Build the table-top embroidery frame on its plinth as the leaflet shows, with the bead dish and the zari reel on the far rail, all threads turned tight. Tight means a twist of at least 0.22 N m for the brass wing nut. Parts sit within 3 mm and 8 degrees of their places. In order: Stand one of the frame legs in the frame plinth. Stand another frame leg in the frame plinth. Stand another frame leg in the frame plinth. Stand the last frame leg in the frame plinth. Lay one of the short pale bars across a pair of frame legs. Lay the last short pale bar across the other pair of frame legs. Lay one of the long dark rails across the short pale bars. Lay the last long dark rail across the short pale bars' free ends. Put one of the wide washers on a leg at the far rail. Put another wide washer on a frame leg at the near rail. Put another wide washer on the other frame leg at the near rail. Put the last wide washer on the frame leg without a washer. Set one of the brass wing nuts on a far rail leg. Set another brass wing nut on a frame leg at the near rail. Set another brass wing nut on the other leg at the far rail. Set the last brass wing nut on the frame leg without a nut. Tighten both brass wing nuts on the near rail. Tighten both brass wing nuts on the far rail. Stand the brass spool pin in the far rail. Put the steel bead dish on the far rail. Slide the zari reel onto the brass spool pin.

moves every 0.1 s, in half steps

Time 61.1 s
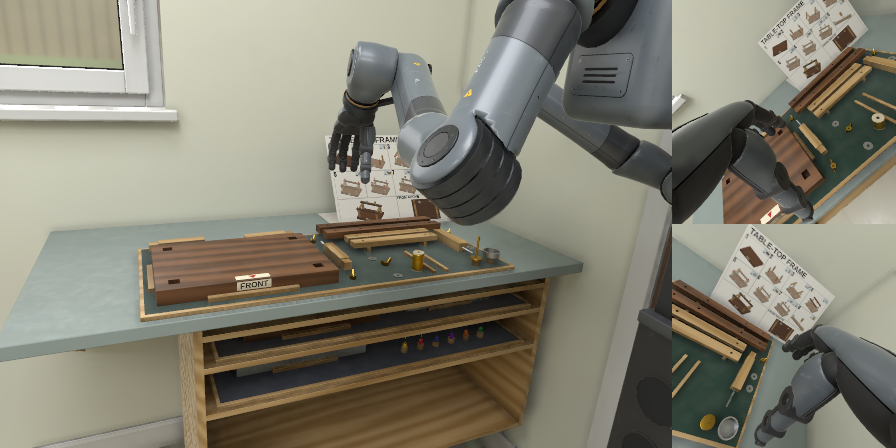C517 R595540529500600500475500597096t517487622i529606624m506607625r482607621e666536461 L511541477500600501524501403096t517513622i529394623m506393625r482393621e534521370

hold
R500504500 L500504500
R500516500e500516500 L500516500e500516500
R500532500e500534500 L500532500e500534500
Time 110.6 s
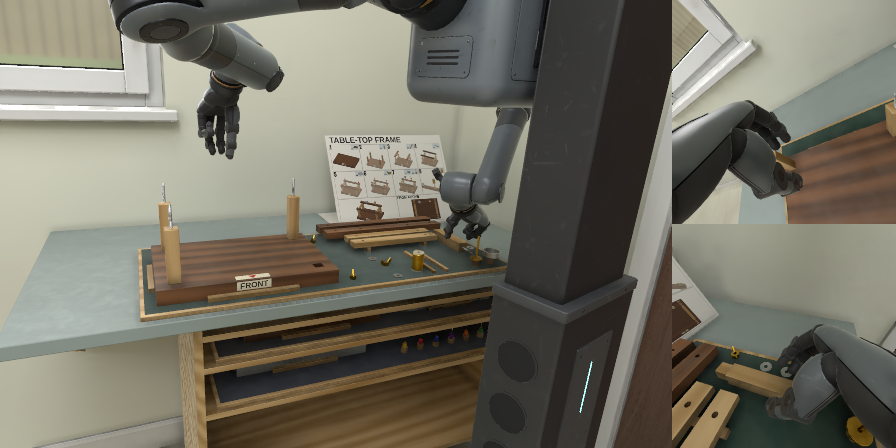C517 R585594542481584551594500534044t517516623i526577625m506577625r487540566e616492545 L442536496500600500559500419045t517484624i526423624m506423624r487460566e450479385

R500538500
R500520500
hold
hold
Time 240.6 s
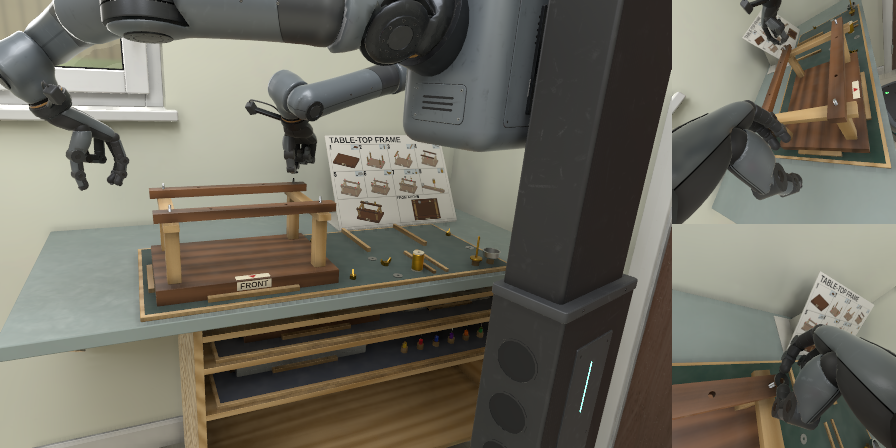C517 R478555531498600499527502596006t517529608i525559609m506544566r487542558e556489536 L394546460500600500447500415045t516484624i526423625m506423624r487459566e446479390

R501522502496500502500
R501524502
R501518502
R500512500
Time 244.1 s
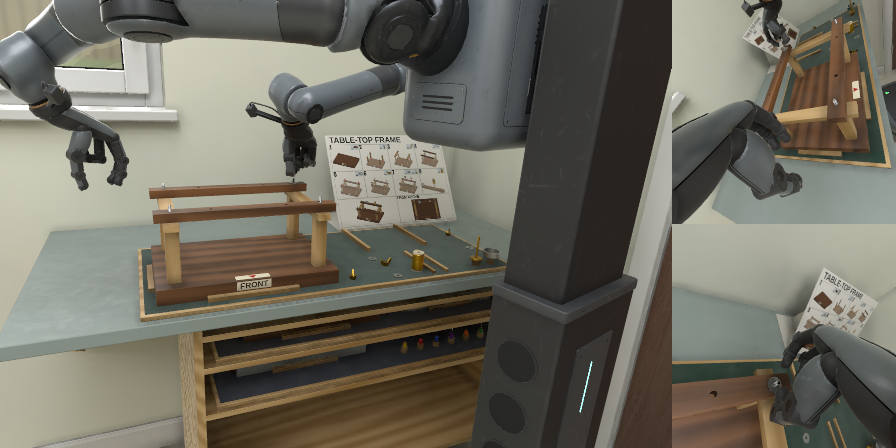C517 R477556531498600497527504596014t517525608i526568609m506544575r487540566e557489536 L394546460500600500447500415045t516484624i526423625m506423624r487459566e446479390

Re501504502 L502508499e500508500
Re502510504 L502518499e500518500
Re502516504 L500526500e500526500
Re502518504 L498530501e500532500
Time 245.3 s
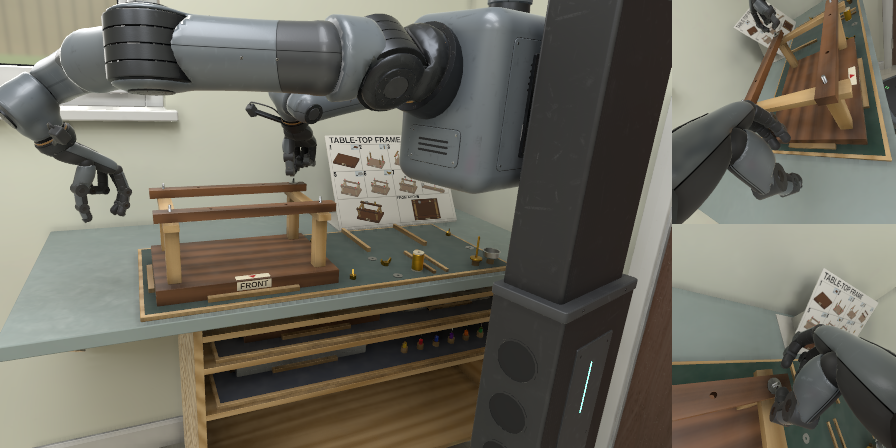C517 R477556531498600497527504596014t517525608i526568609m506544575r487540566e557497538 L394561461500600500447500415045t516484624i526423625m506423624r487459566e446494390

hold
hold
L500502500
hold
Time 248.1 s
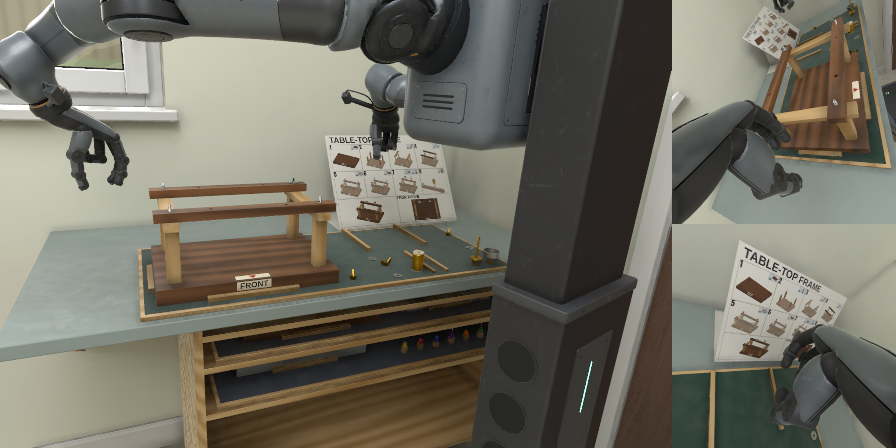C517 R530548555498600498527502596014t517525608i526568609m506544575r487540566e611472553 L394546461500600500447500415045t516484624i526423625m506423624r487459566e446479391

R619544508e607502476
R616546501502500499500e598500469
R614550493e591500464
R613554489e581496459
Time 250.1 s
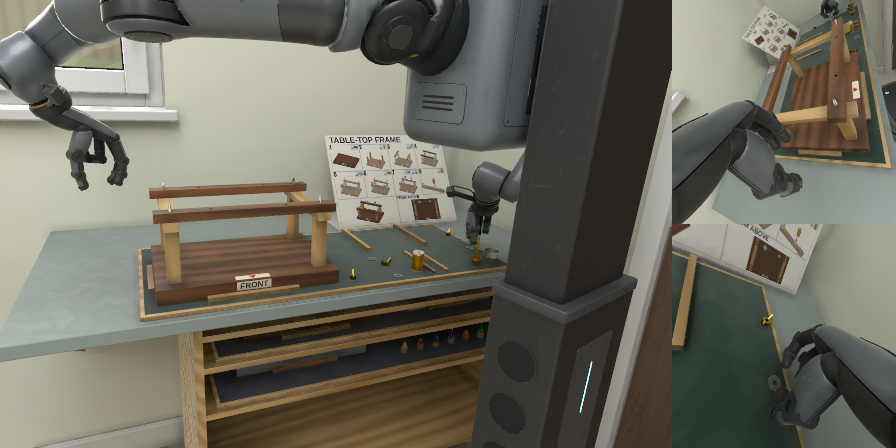C517 R596601547499600500527500596014t517525608i526568609m506544575r487540566e647486538 L394546460500600500447500415045t516484624i526423625m506423624r487459566e446479390

R500530500
R500516500
hold
hold
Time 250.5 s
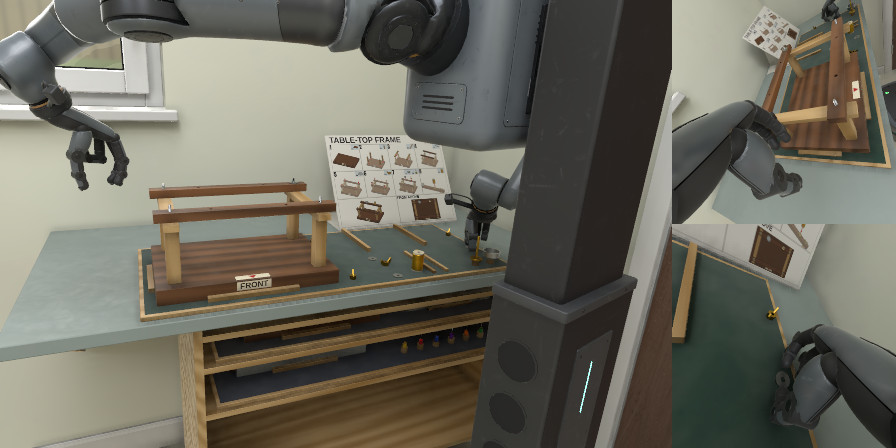C517 R596605548499600500528500596014t517525608i526567609m506544575r487540566e645489539 L394546460500600500447500415045t516484624i526423625m506423624r487459566e446479390

hold
Rt501503500i500497500
Rt501505500i500495500
hold
Rt500503500i500495500
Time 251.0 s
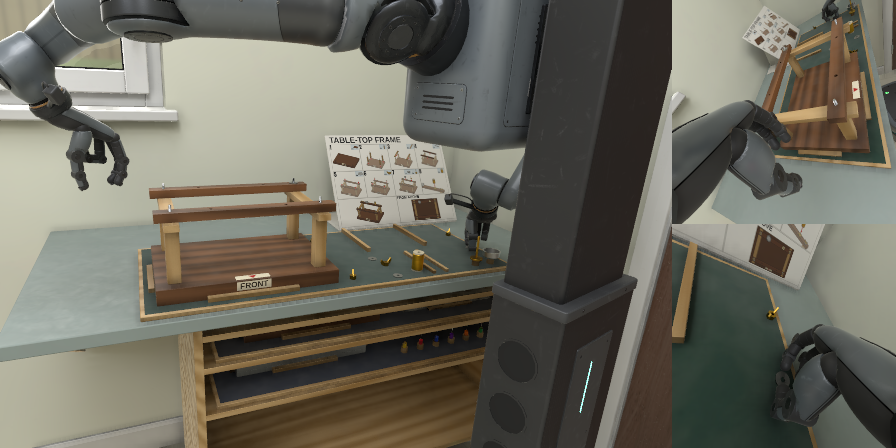C517 R596605548499600500528500596007t518529608i525563609m506544575r487540566e645489539 L394546460500600500447500415045t516484624i526423625m506423624r487459566e446479390

Ri500495500
Rt500499500i500498500
Rt500499499i500498499m500500499
Rt500502498i500497498m500500497r500500497
hold
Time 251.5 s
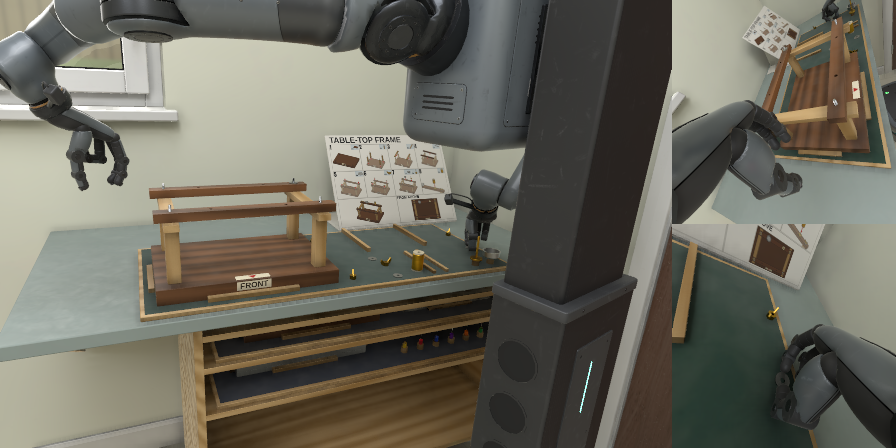C517 R596605548499600500528501596007t517528607i525561609m506544574r487540566e645489539 L394546461500600500447500415045t516484624i526423625m506423624r487459566e446479390

Rt501504499i500496499m500500497r500500497
Rm500500497r500500497
Rm500500497r500500497
Rm500500497r500500497
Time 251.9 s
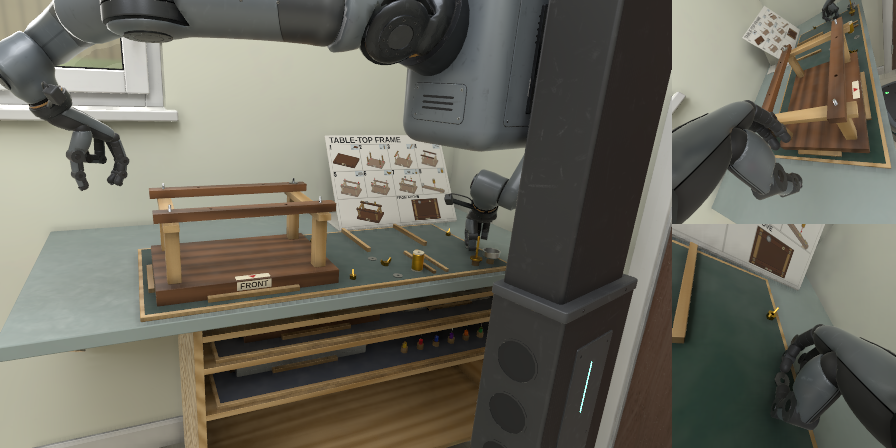C517 R596605547499600500528500596007t518529608i525561609m506544570r487540561e645489539 L394546460500600500447500415045t516484624i526423625m506423624r487459566e446479390

hold
R502496499i500496498m500500497r500501498
R502488499
R500482500
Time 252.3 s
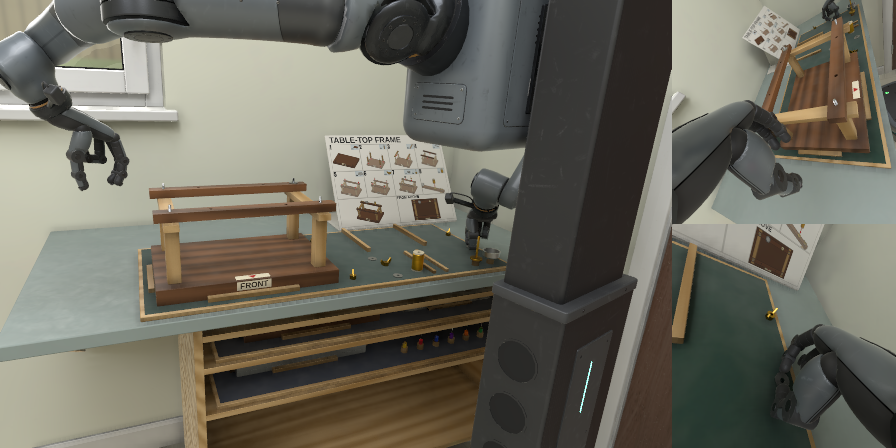C517 R596604547499600500528501596007t518529608i525561609m506544566r487541559e646488538 L394546461500600500447500415045t516484624i526423625m506423624r487459566e446479390

R498476501
R496464502
R490450502500498500500
R473432503500494500500
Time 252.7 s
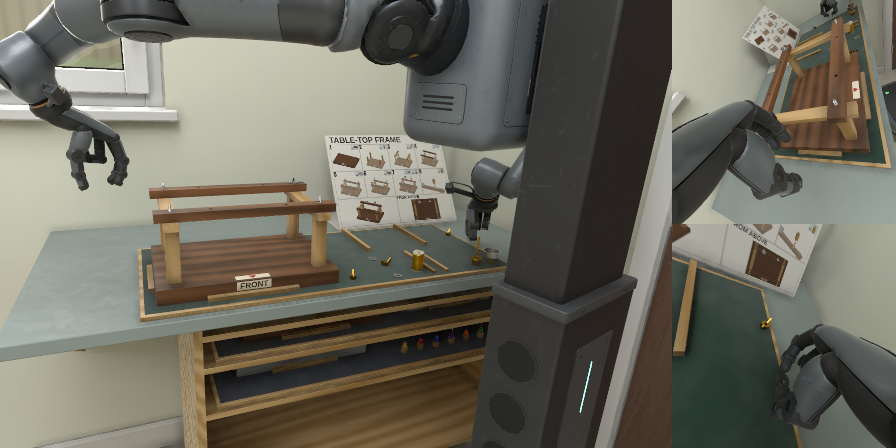C517 R595596548499600500527501596007t518529608i525561609m506544566r487541558e648483537 L394546461500600500447500415045t516484624i526423625m506423624r487459566e446479390

R451418503500492500500
R426414501499490498500
R415422499499488498500
R436448497e475492517
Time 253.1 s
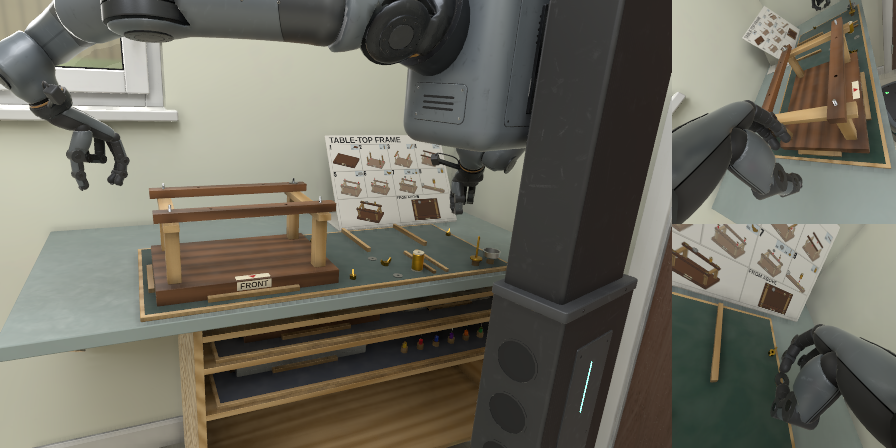C517 R584581548500600499521501598007t518529608i525561609m506544566r487541558e648477538 L394546460500600500447500415045t516484624i526423625m506423624r487459566e446479390

R464474496500496500500
R479486496500496500500
R481488495
R481488495501498502500
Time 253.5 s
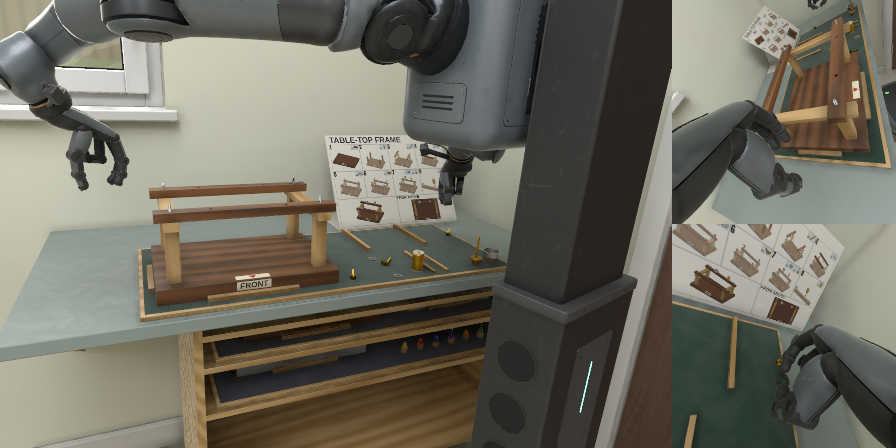C517 R575574547500600499517501599007t518529608i525561609m506544566r487541558e644477540 L394546460500600500447500415045t516484624i526423625m506423624r487459566e446479390

R479490496
R474490494500496500500e501530497
R476488495e524560479
R486488497500498500500e531562472
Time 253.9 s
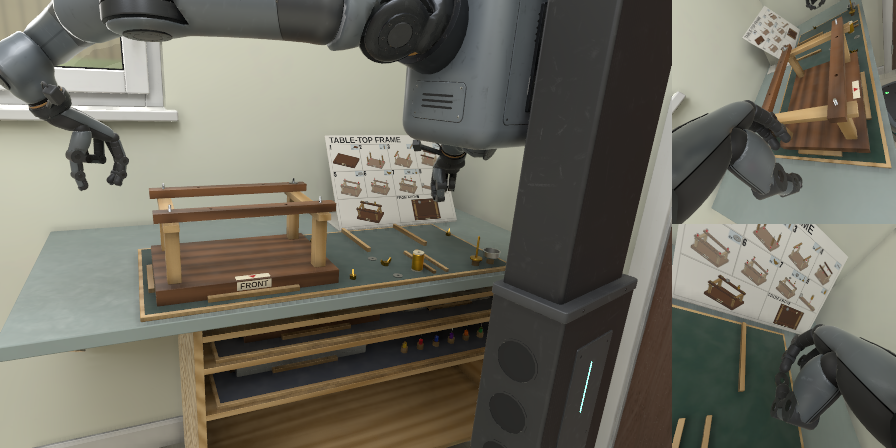C517 R570572546500600499515501599007t518529608i525561609m506544566r487541558e646484539 L393547461500600500447500415045t516484624i526423625m506423624r487459566e446479391

R486488497e521552478
R458476487500494500500e492560492
R420462475500490500500e458576509
R393454463503486501500e424576526
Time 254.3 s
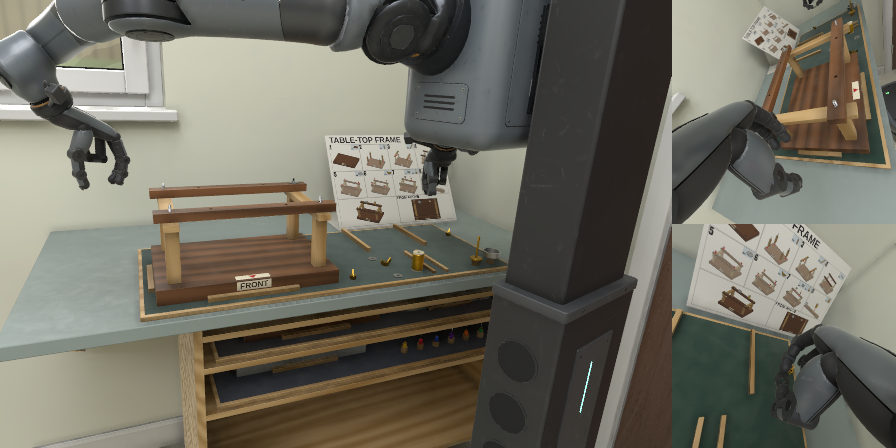C517 R561567543500600499511501599007t518529608i525561609m506544566r487541558e644497537 L394546461500600500447500415045t516484624i526423625m506423624r487459566e446479391

R387456454502486499500
R392460446500486500500
R396464440498486501500e383550517
R399468432500484500500e377540511
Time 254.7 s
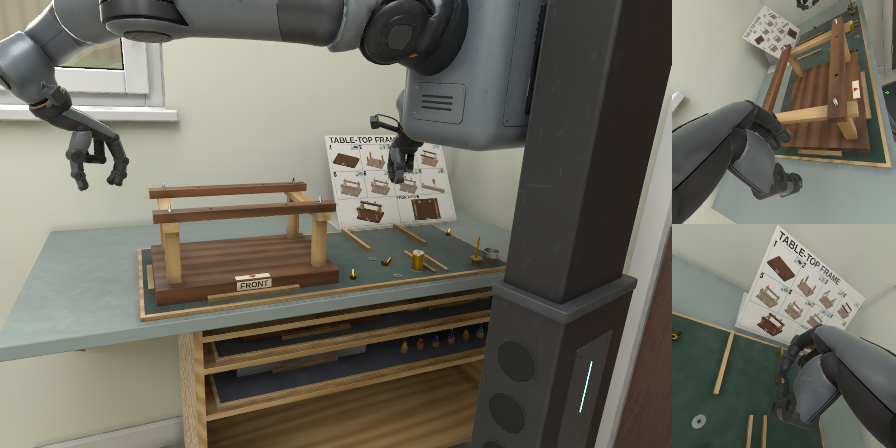C517 R537558532500600499500501600007t518529608i525561609m506544566r487541558e621511542 L394546461500600500447500415045t516484624i526423625m506423624r487459566e446479390

R400472427501484502500e367510515
R404476421501486502500e360468522
R407478418498486501500e357444515
R412482411498486501500e363450495
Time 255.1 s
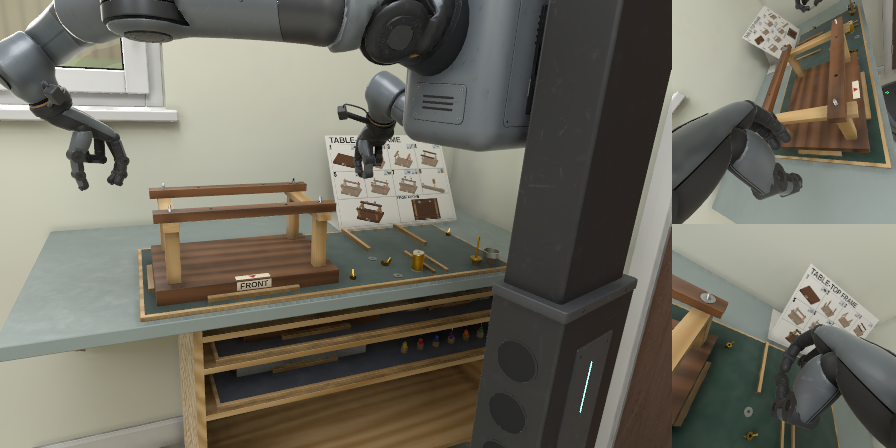C517 R516553515500600500489500599007t518529608i525561609m506544566r487541558e591507546 L394546461500600500447500415045t516484624i526423625m506423624r487459566e446479390

R416488405498486501500e371460477
R425494404498486501500e377454465
R433502409498486501500e391442463
R448512424499488503500e412446461
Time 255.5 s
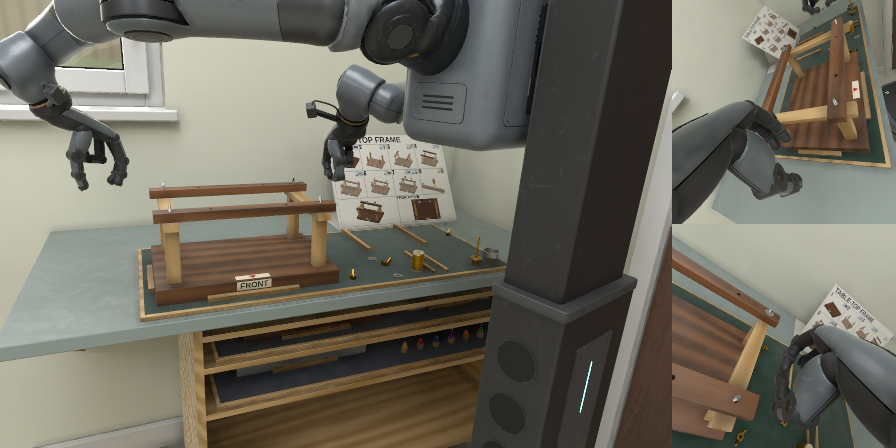C517 R500552495500600500479500598007t518529608i525561609m506544566r487541558e564496539 L394546460500600500447500415045t516484624i526423625m506423624r487459566e446479390

R466520445499492503500e438460467
R482518468498496501500e465478478
R495508489498498501500
R500502500
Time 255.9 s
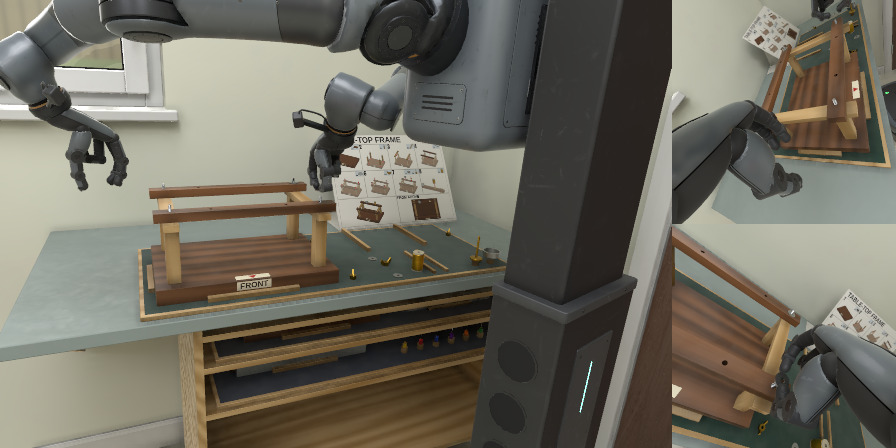C517 R495555487499600500476500597007t518529608i525561609m506544566r487541558e555491534 L394546460500600500447500415045t516484624i526423625m506423624r487459566e446479390

hold
hold
R500506500499500498500
R501516502
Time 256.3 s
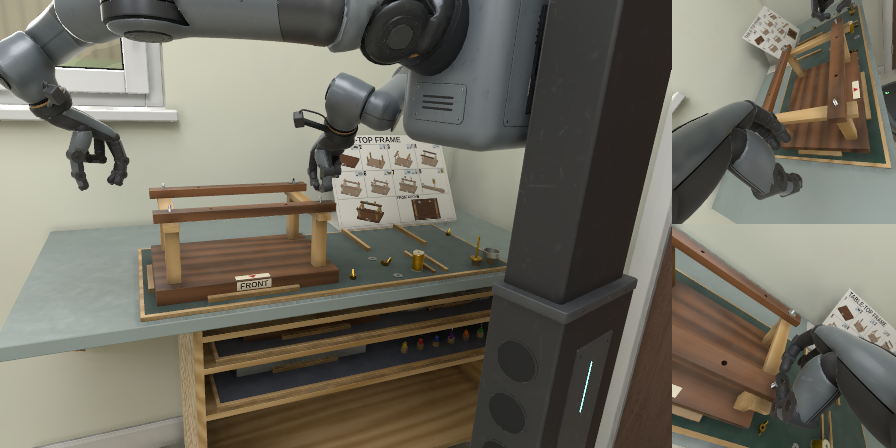C517 R495555487500600499476501597007t518529608i525561609m506544566r487541558e555491534 L394546460500600500447500415045t516484624i526423625m506423624r487459566e446479390

R502522504499498498500
R502520504499498498500
R501512502
hold
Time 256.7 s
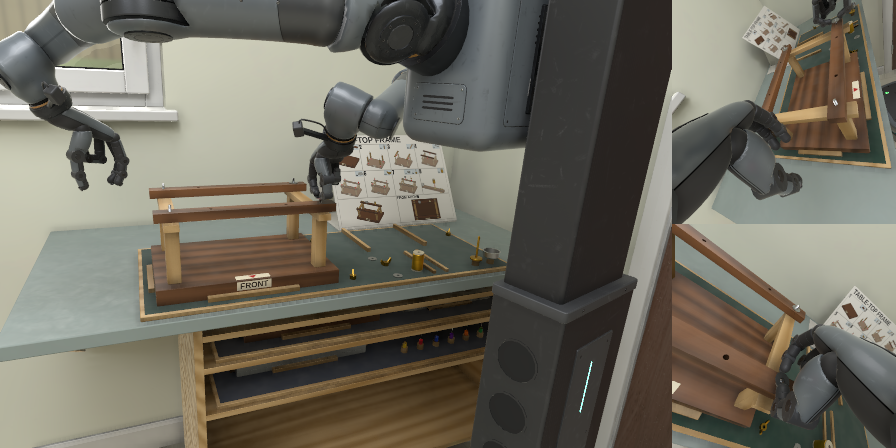C517 R495559487501600499475501597007t518529608i525561609m506544566r487541558e555493534 L394546461500600500447500415045t516484624i526423625m506423624r487459566e446479390

hold
R500502500
R500508500
R500512500
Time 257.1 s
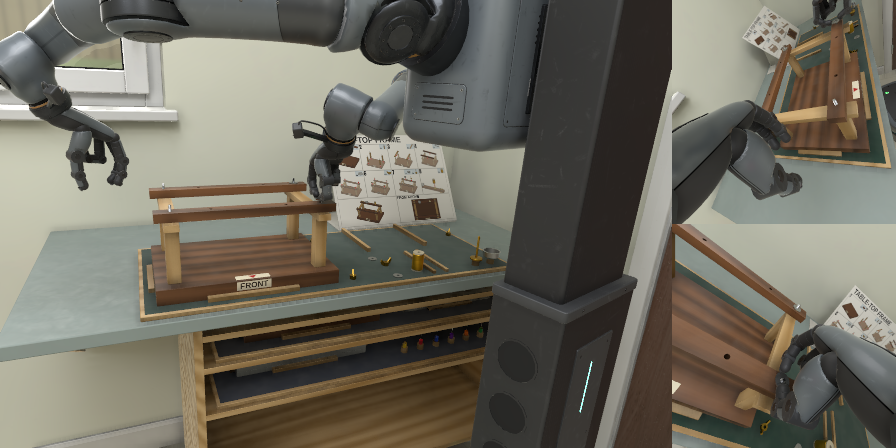C517 R495560487501600499475501597007t518529608i525561609m506544566r487541558e555493534 L394546460500600500447500415045t516484624i526423625m506423624r487459566e446479390

R500508500
hold
R502500499
hold
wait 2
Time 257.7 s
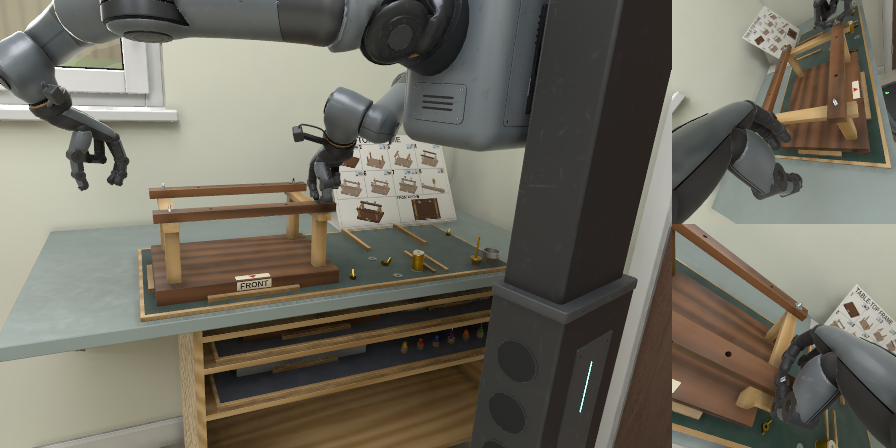C517 R495561487501600499475501597007t518529608i525561609m506544566r487541558e555493533 L394546460500600500447500415045t516484624i526423625m506423624r487459566e446479390

R500500500t500502500i500498499
Rt500500499i500499500
Rt500499500i500501500
Rt500498500i500502500
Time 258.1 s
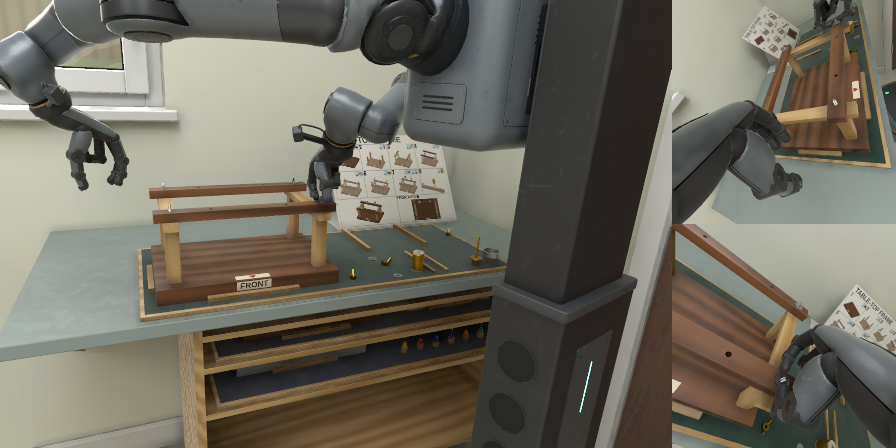C517 R495561487501600499475501597008t518528607i525561609m506544566r487541558e555493533 L394546460500600500447500415045t516484624i526423625m506423624r487459566e446479390

Rt500497500i500503500
Rt500497500i501506500m500500504r500499504
Rt500499500m500500506r500499505
Rm500500506r500499506
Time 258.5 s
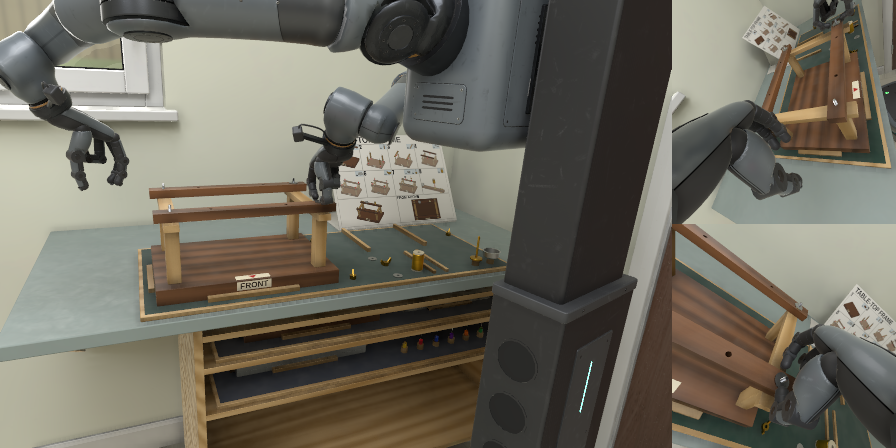C517 R495561487501600499475501597013t518525608i526567609m506544571r487540563e555493533 L394546460500600500447500415045t516484624i526423625m506423624r487459566e446479390

Rm500500505r500500504
Rr500500503
hold
hold
R500480500
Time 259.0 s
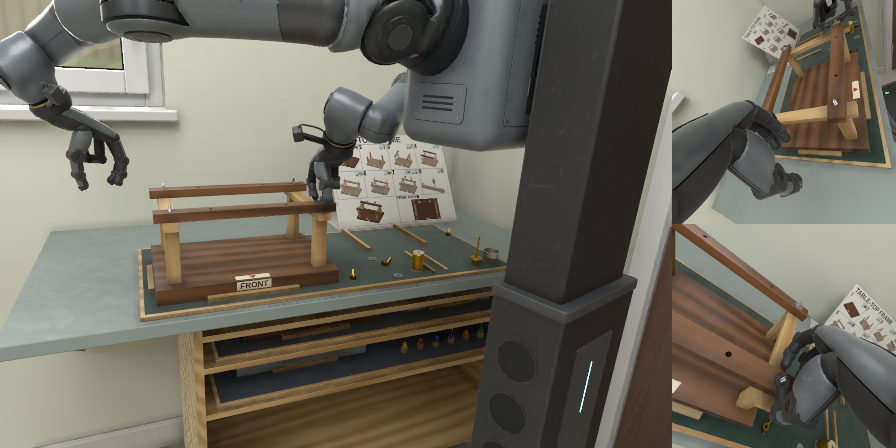C517 R495561487501600499475501597013t518525608i526567609m506544574r487540566e555493533 L394546460500600500447500415045t516484624i526423625m506423624r487459566e446479390

R500464500e495470504
R501472502m500500501e492468501
hold
hold
